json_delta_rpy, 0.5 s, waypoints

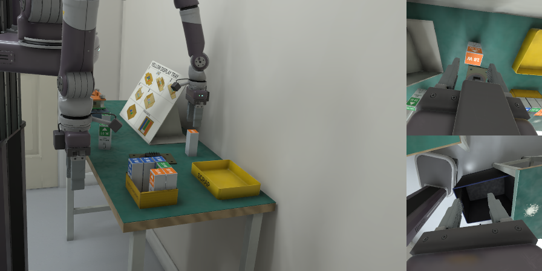R 185 -404 946, 0 1 -100, 36 -93 -1, 56. L 484 188 934, 1 -1 -100, 28 -96 1, 62. Base. Camera 380 -1310 1367, 9 95 -31, 99 -6 10

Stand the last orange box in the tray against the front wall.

{"right": {"position": {"x": 0.0, "y": -0.4, "z": -0.1}, "rotation": {"roll": -0.3, "pitch": 0.2, "yaw": 0.0}}, "left": {"position": {"x": 1.6, "y": 1.3, "z": -14.3}, "rotation": {"roll": 0.3, "pitch": 0.1, "yaw": 0.3}, "grip": 0.63}, "base": {"forward": -0.1, "left": -0.4, "turn_left": 0.0}}
